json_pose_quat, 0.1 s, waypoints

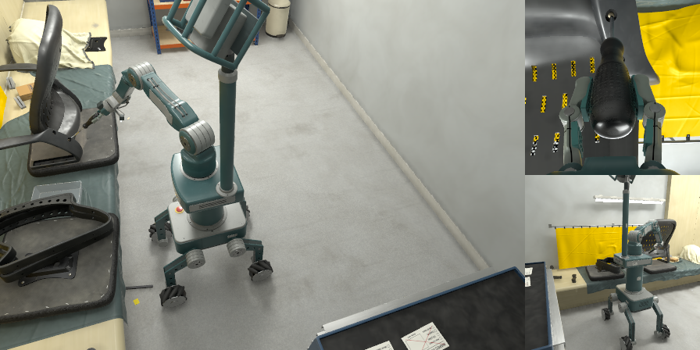R 452 -550 342, 80 -1 -59, 2 100 1, 31. Base. Camera 192 1013 1569, -28 -59 -75, -94 33 9
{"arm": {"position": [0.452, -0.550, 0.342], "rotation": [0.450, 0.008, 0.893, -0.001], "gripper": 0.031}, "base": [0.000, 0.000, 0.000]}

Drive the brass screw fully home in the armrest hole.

{"arm": {"position": [0.454, -0.552, 0.340], "rotation": [0.445, 0.010, 0.895, 0.003], "gripper": 0.000}, "base": [0.000, 0.001, 0.000]}
